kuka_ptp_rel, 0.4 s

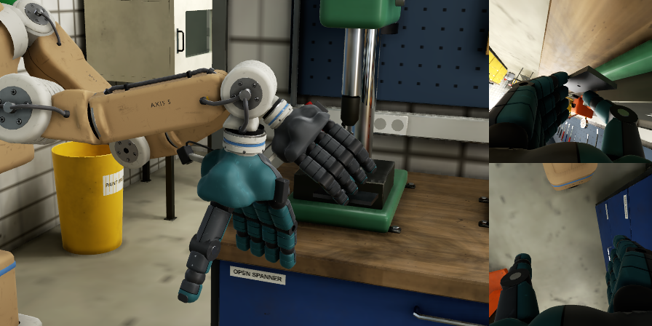R joints 73 9 34 17 -108 -62, 693 -150 102, -9 2 -100, 28 96 -1, 156, tips 0 -96 181, 43 93 184, 14 93 184, -14 93 184, -43 93 184. L joints 42 11 82 -3 -75 -47, 792 255 133, 75 13 -65, -41 86 -30, 28, tips 0 39 180, 43 -15 183, 14 -15 183, -14 -15 183, -43 -15 183. Torso joints 556. Camera 1000 -978 501, -32 91 -26, 94 33 2

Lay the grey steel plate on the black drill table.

R: PTP_REL {A1 0.04, A2 0.00, A3 -0.10, A4 0.00, A5 0.05, A6 -0.01}
L: PTP_REL {A1 -3.47, A2 11.20, A3 8.94, A4 12.89, A5 -5.43, A6 -1.82}
L: GRIP(12.8)
